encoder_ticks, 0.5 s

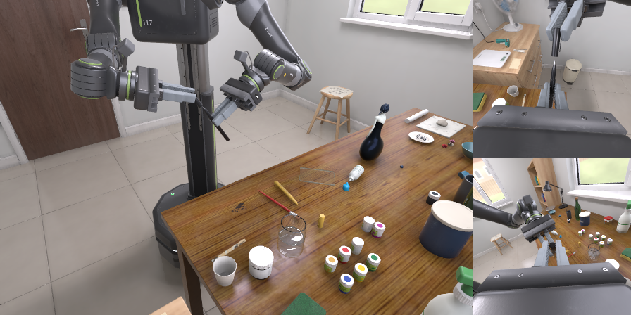R joints 62 -16 36 74 -93 -73, 544 215 390, -45 85 -27, 89 41 -21, 14. L joints 0 39 120 65 -58 -26, 499 263 311, 64 -56 -53, -68 -74 -4, 9. Torso joints 846. Camera 1149 444 626, -83 -16 -54, -19 98 0
2755,1869,2460,2890,991,1214,14,2048,2497,3408,2788,1391,1750,9,846

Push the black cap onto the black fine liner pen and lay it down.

2744,1860,2466,2880,995,1212,0,2048,2497,3408,2788,1391,1749,0,846
